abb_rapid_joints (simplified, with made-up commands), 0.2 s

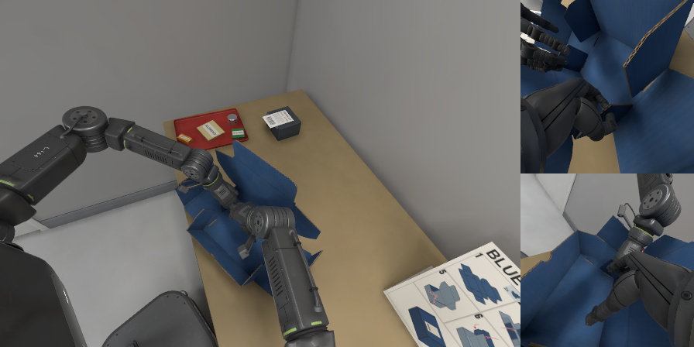R joints 90 33 -98 94 112 -51 -39, 499 -21 948, 0 0 -100, 0 100 0, 81, tips 12 -10 103, 17 86 105, 3 89 105, -11 90 102, -23 85 87. L joints 84 40 -100 98 82 -50 -32, 533 110 872, 24 25 -94, -9 97 24, 0, tips 15 -29 91, 17 -41 91, 5 -38 53, -8 -36 47, -18 -35 43. Torso joints 706. Base. Camera 351 -241 1571, 40 42 -81, 75 -66 2
T_ROB_R: MoveAbsJ [90.4,33.5,-97.8,94.2,112.1,-51.3,-38.8], v10, fine, tool0;
T_ROB_R: g_MoveTo 80.6;
T_ROB_R: Set_thumb [12.4,-10.4,103.2];
T_ROB_R: Set_index [17.0,85.8,105.2];
T_ROB_R: Set_middle [3.1,89.4,105.0];
T_ROB_R: Set_ring [-10.6,89.7,102.2];
T_ROB_R: Set_little [-23.3,85.0,87.3];
T_ROB_L: MoveAbsJ [83.6,40.4,-99.6,98.1,81.9,-50.1,-32.1], v10, fine, tool0;
T_ROB_L: g_MoveTo 0.0;
T_ROB_L: Set_thumb [15.4,-29.1,91.0];
T_ROB_L: Set_index [16.5,-40.9,90.6];
T_ROB_L: Set_middle [5.5,-38.0,52.6];
T_ROB_L: Set_ring [-8.4,-36.3,47.0];
T_ROB_L: Set_little [-18.1,-34.7,43.1];
Set_torso [706.3];
Set_base [0.0,0.0,0.0];

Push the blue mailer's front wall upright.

T_ROB_R: MoveAbsJ [90.1,34.3,-97.6,95.1,112.1,-50.7,-38.9], v20, fine, tool0;
T_ROB_R: g_MoveTo 80.3;
T_ROB_R: Set_thumb [12.4,-8.4,104.2];
T_ROB_R: Set_index [18.0,86.8,105.2];
T_ROB_R: Set_middle [3.0,88.4,105.9];
T_ROB_R: Set_ring [-10.7,90.0,102.1];
T_ROB_R: Set_little [-23.3,86.4,87.1];
T_ROB_L: MoveAbsJ [83.5,40.1,-99.7,97.8,81.9,-50.2,-32.3], v10, fine, tool0;
T_ROB_L: Set_thumb [15.8,-47.1,80.0];
T_ROB_L: Set_index [19.3,-26.1,78.7];
T_ROB_L: Set_middle [5.4,-38.0,53.3];
T_ROB_L: Set_ring [-8.6,-35.8,46.6];
T_ROB_L: Set_little [-17.5,-33.9,43.6];
